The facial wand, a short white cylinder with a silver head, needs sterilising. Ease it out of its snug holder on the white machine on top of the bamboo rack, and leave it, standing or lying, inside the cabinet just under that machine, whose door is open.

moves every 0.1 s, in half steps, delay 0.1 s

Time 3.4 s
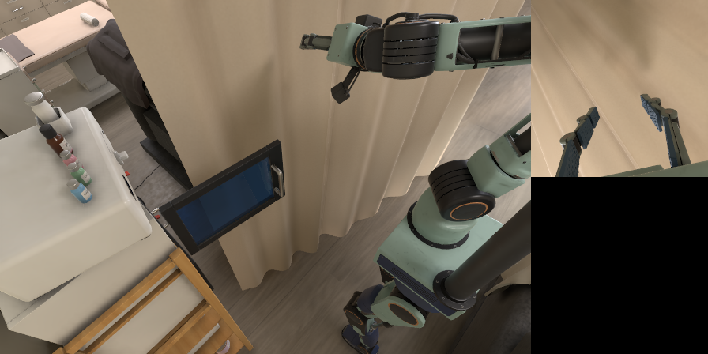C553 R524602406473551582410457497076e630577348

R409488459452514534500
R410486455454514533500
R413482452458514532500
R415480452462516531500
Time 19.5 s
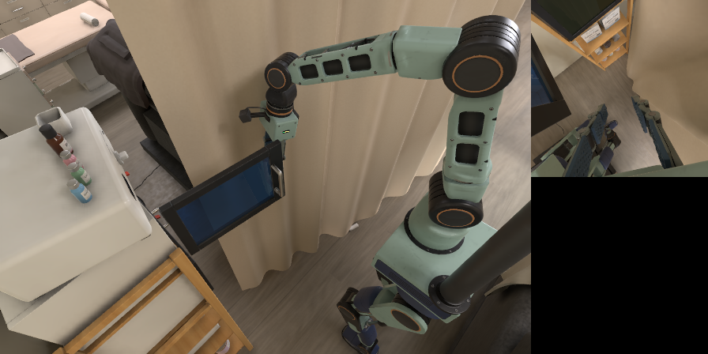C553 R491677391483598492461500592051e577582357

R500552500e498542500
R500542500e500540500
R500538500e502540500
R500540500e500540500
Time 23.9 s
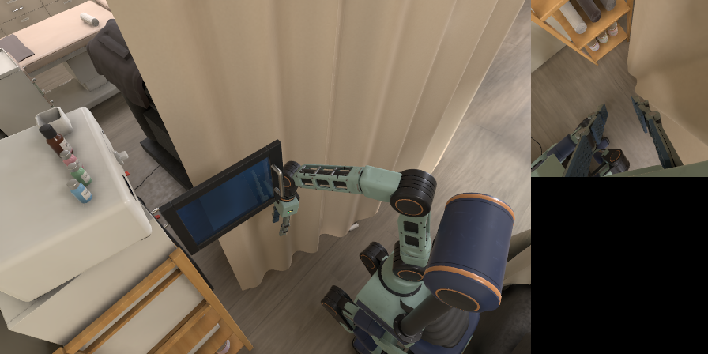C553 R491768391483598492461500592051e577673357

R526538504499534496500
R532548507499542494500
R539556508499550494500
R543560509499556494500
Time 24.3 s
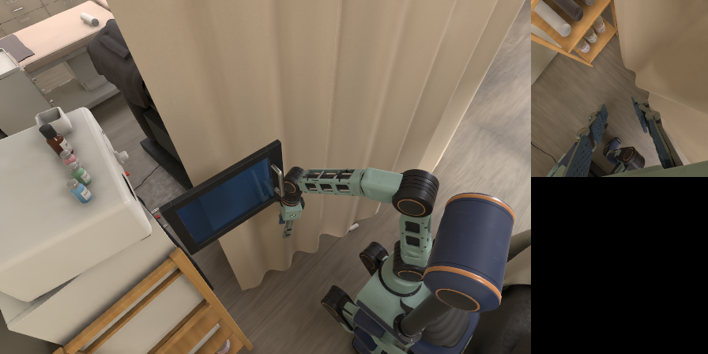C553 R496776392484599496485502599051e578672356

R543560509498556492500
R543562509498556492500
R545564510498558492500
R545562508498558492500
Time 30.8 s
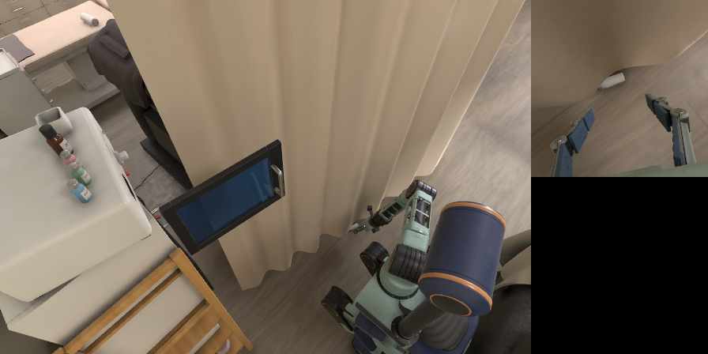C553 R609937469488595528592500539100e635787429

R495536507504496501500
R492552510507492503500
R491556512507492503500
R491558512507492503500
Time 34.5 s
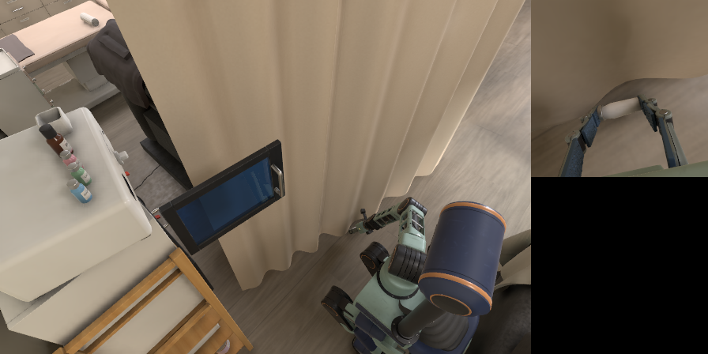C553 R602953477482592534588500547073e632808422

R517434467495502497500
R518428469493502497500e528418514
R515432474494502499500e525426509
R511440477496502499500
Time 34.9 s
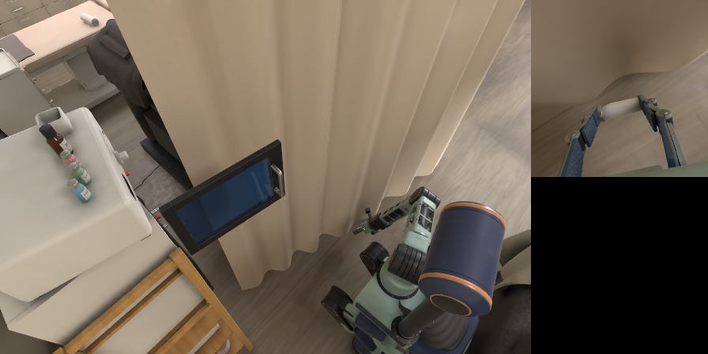C553 R607939469484593533589499546073e640792425

R508456482
R506470488498500500500
R503486495498500500500
R500496500
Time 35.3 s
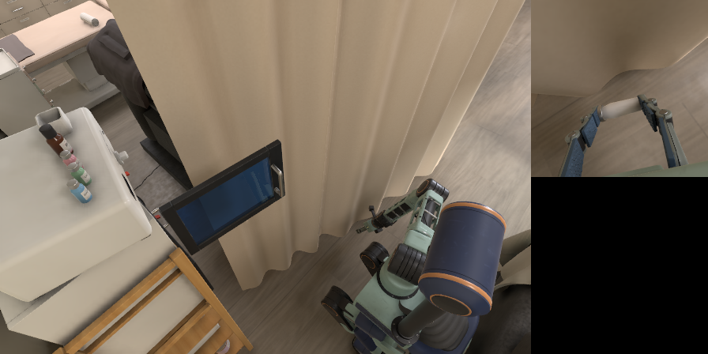C553 R609928465484594531589500545073e643780425

hold
hold
hold
R500496500
R500490500e498490500
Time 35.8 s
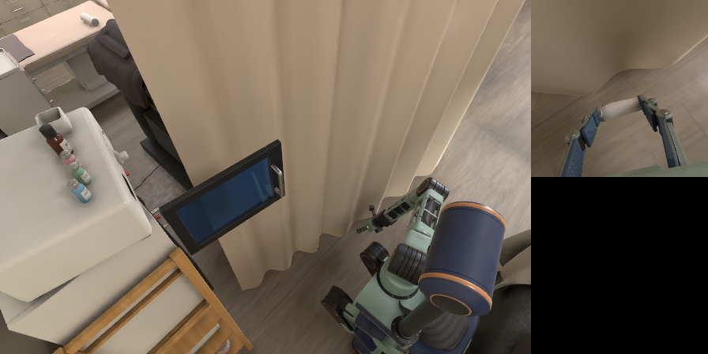C553 R609928465485594531589500545073e643780426

R500484500e500484500
R500478500e500478500
R500472498e500472500
R500464502e498464500
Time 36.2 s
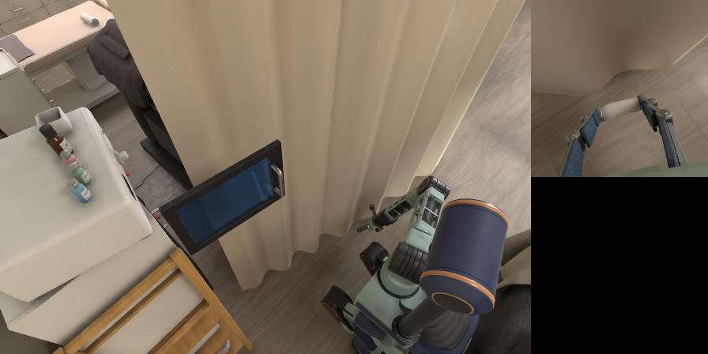C553 R609925465485594531589500545073e643776426

R500460500e498460500
R500454500e500454500
R500450500e500450500
R500446500e500446502
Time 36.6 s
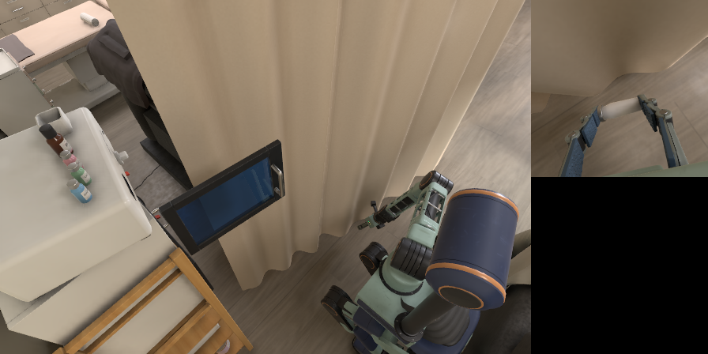C553 R609915465485594531589500545073e643767426

R500450500e500450502
R500462500e500462500
R500460498e500462500
R500462500e502462498
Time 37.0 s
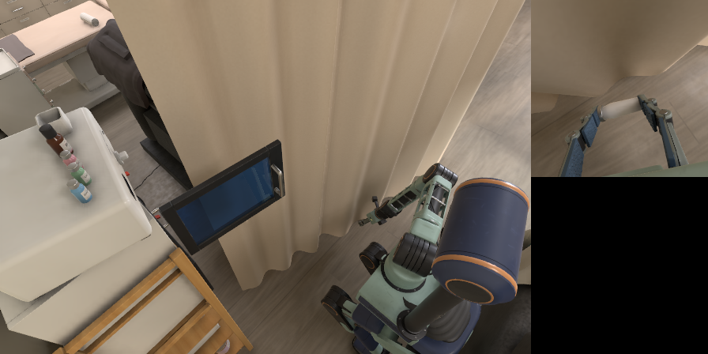C553 R609905465485594531589500545073e643757426

R500458500e500458500
R500458500e500458500
R500458500e500458500
R500458500e500458500
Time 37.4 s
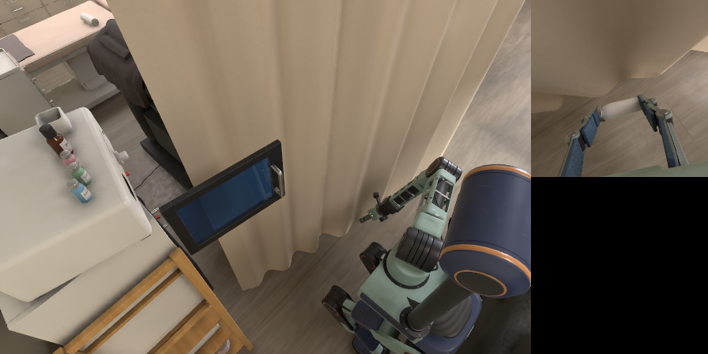C553 R609896465485594531589500545073e643747426

R500458500e500458500
R500462500e500462500
R500462500e500462500
R500462500e500462500
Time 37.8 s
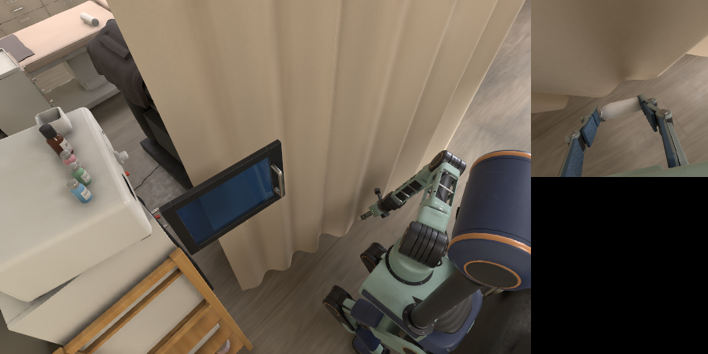C553 R609887465485594531589500545073e643738426

R500462500e500462500
R500460500e500460500
R500460500e500460500
R500460500e500460500
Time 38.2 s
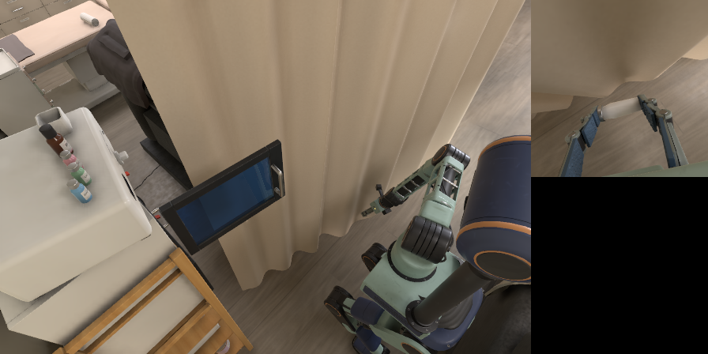C553 R609878465485594531589500545073e643730426

R500462500e500462500
R500462500e500464500
R500460500e500462500
R500462500e502462498
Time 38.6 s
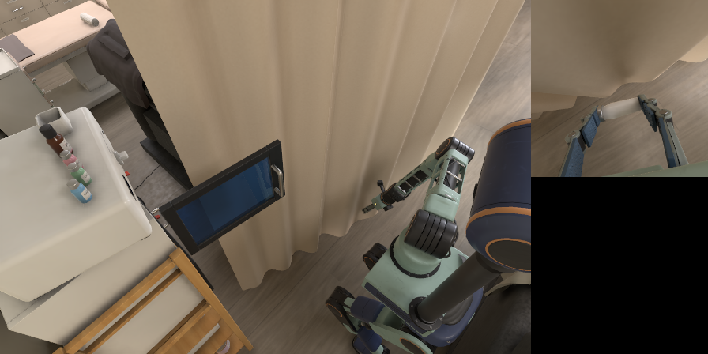C553 R609870465485594531589500545073e643721426

R500460498e500462500
R500460500e500460500
R500458500e500458500
R500458500e500458500
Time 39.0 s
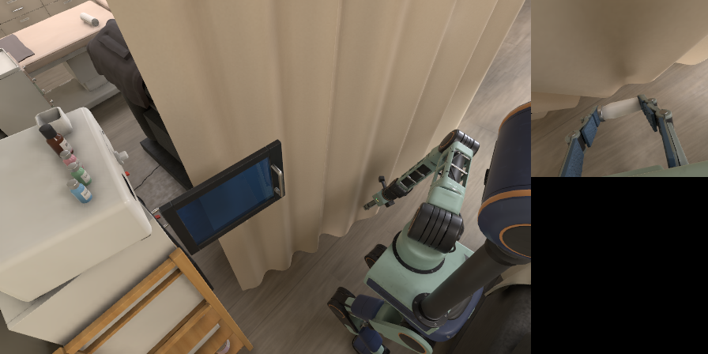C553 R609861465485594531589500545073e643712426

R500458500e500458500
R500458500e500458500
R500456500e500456500
R500456500e500456500
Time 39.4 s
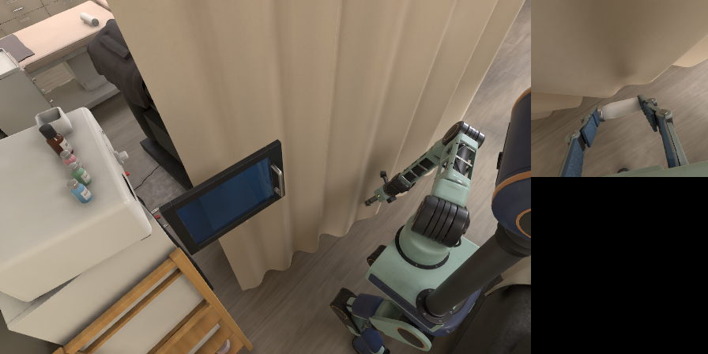C553 R609853465485594531589500545073e643703426

R500458500e500458500
R500458500e500458500
R500458500e502458500
R500464500e502464500
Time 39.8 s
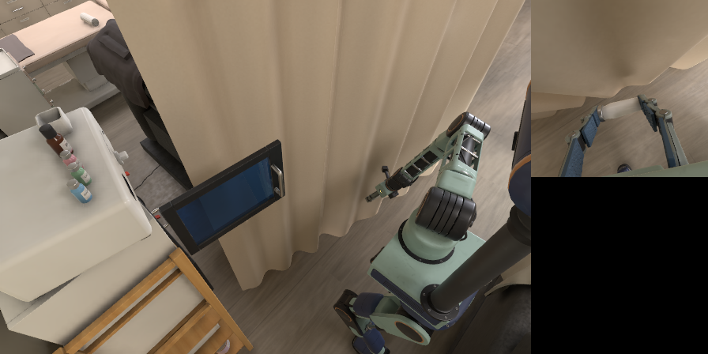C553 R609843465485594531589500545073e643694426

R500468500e500470500
R500468500e500468500
R500468500e500468500
R500470500e500470500
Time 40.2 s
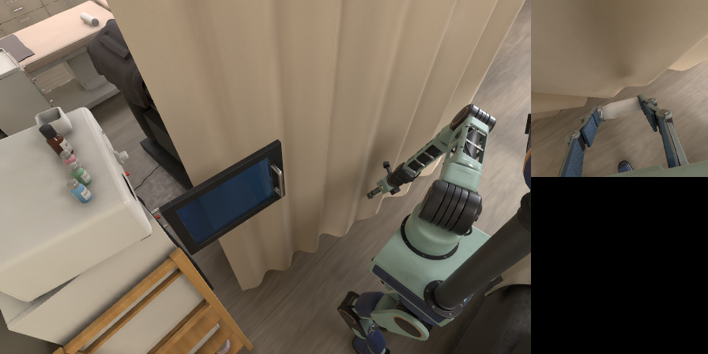C553 R609835465485594531589500545073e643686426

R500474500e500472498
R500480500e500480498
R500486500e502486498
R500490500e500492500
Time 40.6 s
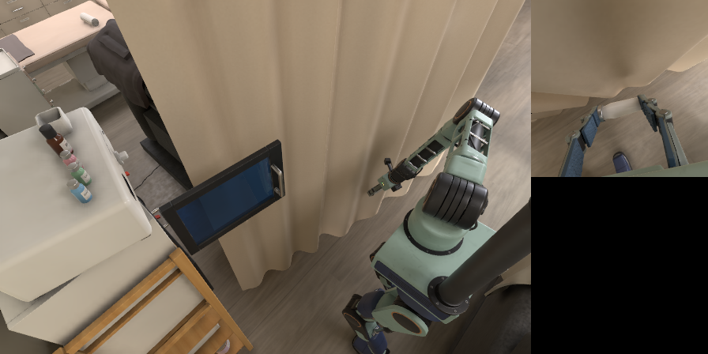C553 R609829465484594530589500545073e643681426

Re502496500
hold
hold
hold
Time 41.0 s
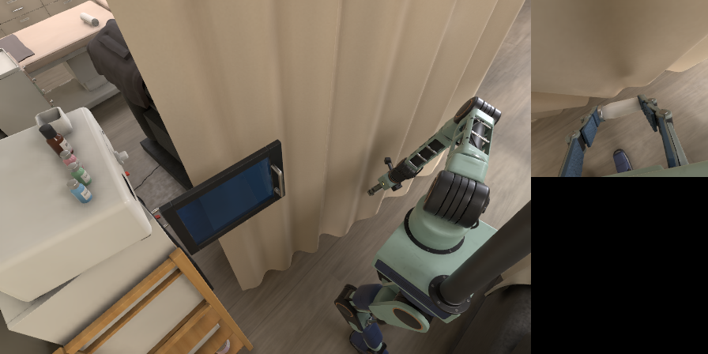C553 R609828465485594531589500545073e643680426

hold
R484490491500496502500
R465478481503490503500
R446466469505484505500
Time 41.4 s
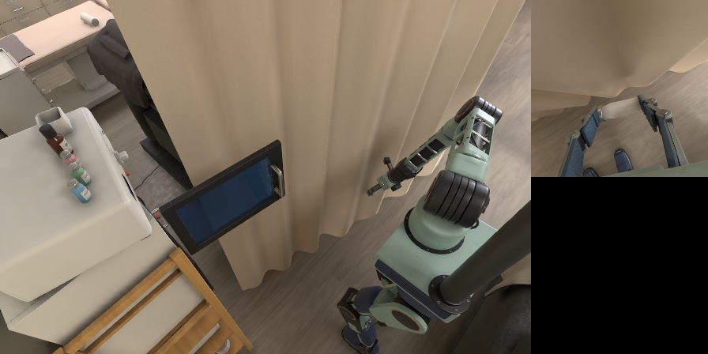C553 R606827464483594531588501547073e643679426

R436456461506478507500
R426448453507474511500
R421444452507472513500e527480484
R421442450505470513500e525480484
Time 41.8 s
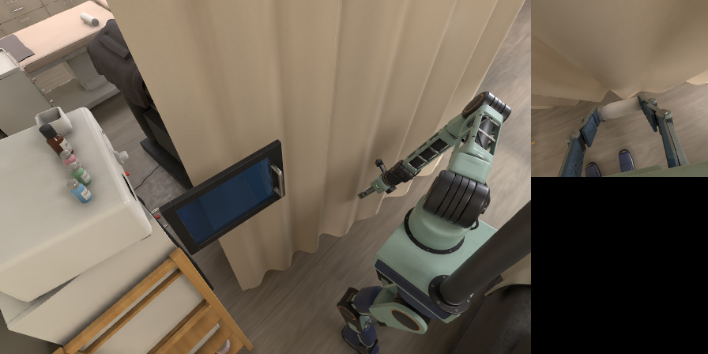C553 R591817455472591531579503561073e646674424

R421440450505468513500
R423440452505468513500
R425440451503468514500
R422440448504466516500
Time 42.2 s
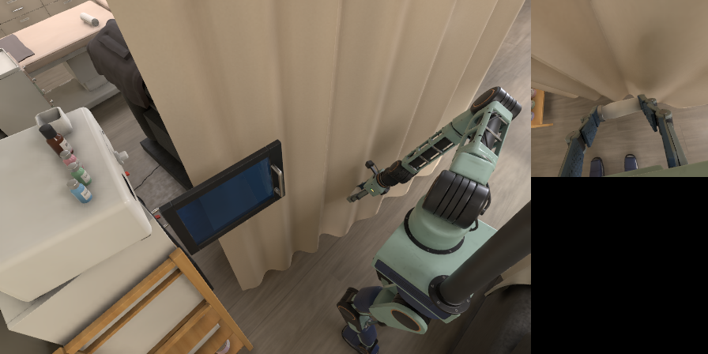C553 R574803444457586526562507578073e650669422

R425440450506466515500
R423438450504466516500
R425440450503468514500
R425440450503468514500
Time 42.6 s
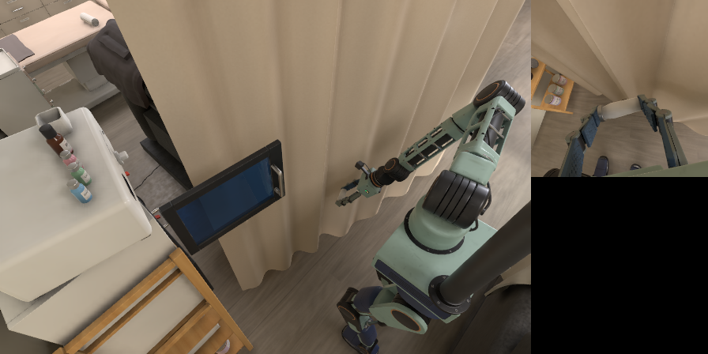C553 R557790433443580516539509592073e649664422

R424440448504468516500
R424438448506466515500
R425438450505466513500
R425438450503468514500
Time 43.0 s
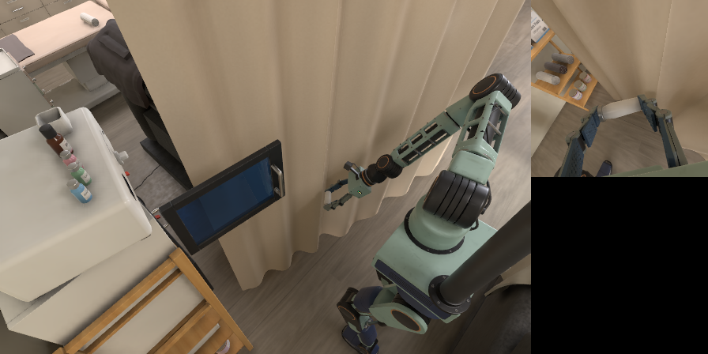C553 R543778423434575505517509598073e646660424

R427440449503470514500
R427440449503470514500
R425440450503470514500
R423440450503472514500
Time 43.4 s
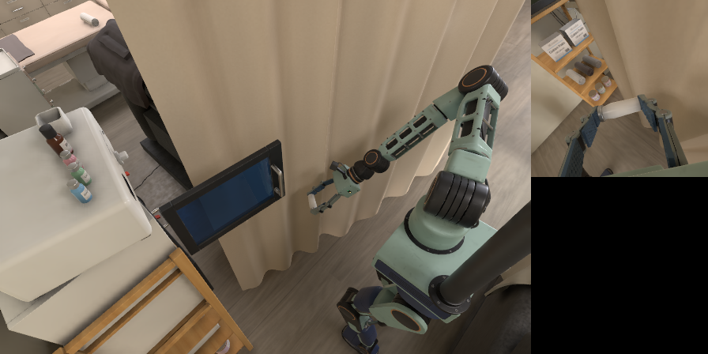C553 R524763410427567488489506599073e638655428

R423440450501476512500
R425442450500478510500
R425442451502480510500
R423442450502482508500
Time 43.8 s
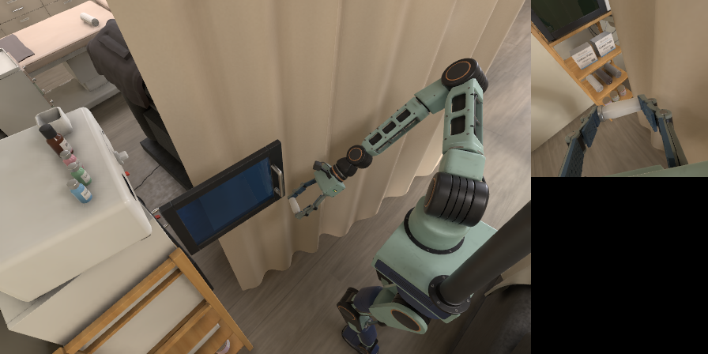C553 R507750399425562475471503596073e626652433

R421442450500484508500
R421442452500486508500
R424442454499488506500
R423444452497490505500
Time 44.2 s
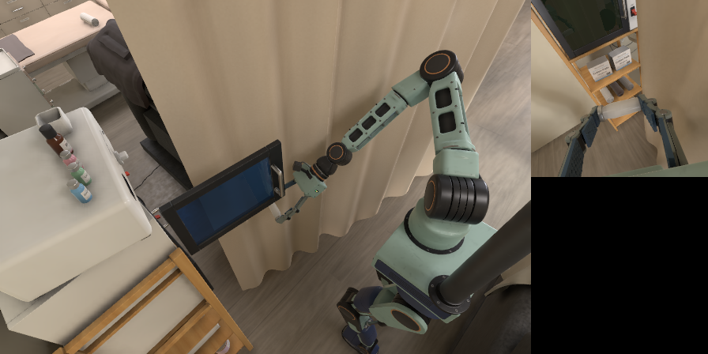C553 R489738389426558467459501591073e610646435

R421444452497492505500
R424440456499492506500
R424436456499494506500
R429434457497494505500
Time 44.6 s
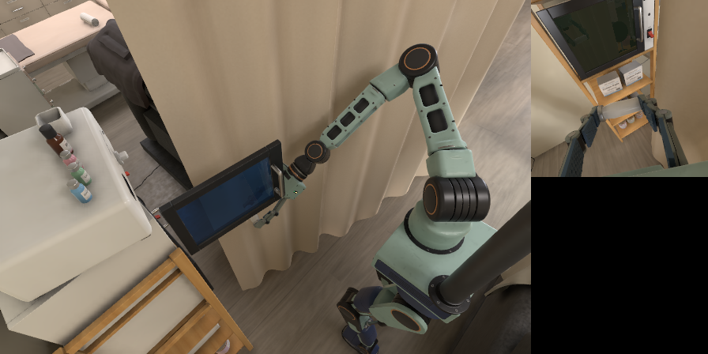C553 R471725379427556461453500588073e593639434

R431432458497494505500
R433426460497496507500
R436422461495496507500
R438418463495496507500
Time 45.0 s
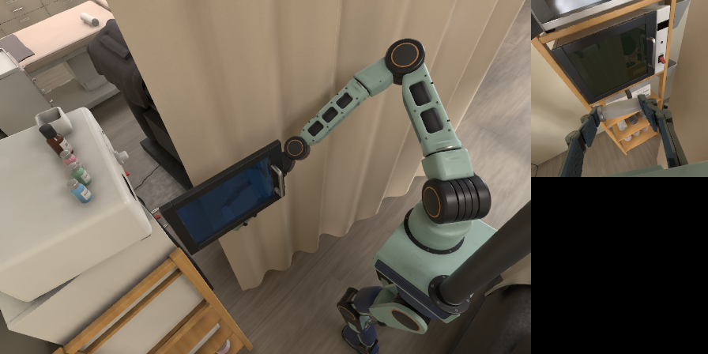C553 R456709369426552457450500587073e580631429

R441418466496498509500
R445414465496498509500
R449410467496498509500e474470475
R454408471496498509500e478468474
